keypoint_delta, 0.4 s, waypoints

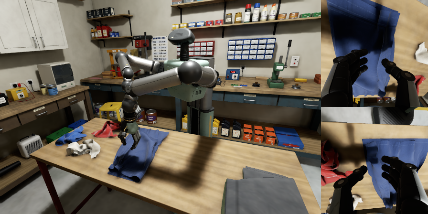R -221 503 1081, 8 100 -4, 94 -9 -32, 34, tips 0 -27 145, 23 25 147, 0 25 147, -23 25 147. L -199 517 773, -14 99 6, -97 -15 21, 33, tips 0 26 145, 23 -24 147, 0 -25 146, -23 -24 147. Base. Camera 1463, -2 37 93, 100 5 0

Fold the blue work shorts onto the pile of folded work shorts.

R550536490454485528442510526t500502501i500498500m500497499r500498499 L493533501480489515466500508t500498500i500501500m500502500r500501500 B500500500
